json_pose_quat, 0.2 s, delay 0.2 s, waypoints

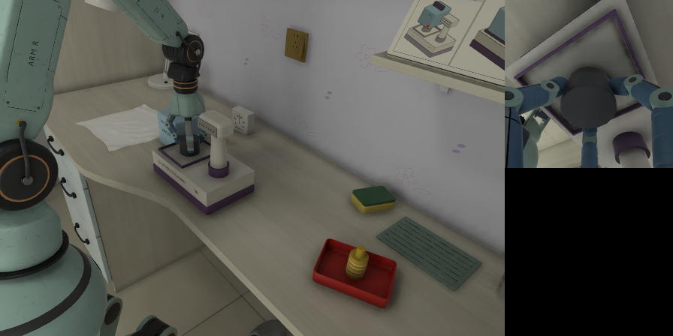R 391 -63 101, 0 -1 -100, 12 -99 1, 48, tips 0 -32 145, 27 16 145, -28 17 146. Base. Camera -313 -579 587, 76 35 -55, 44 -90 4
{"arm": {"position": [0.391, -0.063, 0.101], "rotation": [0.003, 0.998, 0.061, 0.000], "gripper": 0.048, "thumb": [0.000, -0.032, 0.145], "index": [0.027, 0.016, 0.145], "middle": [-0.028, 0.017, 0.146]}, "base": [0.000, 0.000, 0.000]}

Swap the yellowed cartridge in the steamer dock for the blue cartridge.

{"arm": {"position": [0.389, -0.062, 0.101], "rotation": [0.000, 0.896, -0.443, -0.001], "gripper": 0.034, "thumb": [0.000, -0.005, 0.133], "index": [-0.007, -0.003, 0.126], "middle": [0.006, -0.005, 0.125]}}
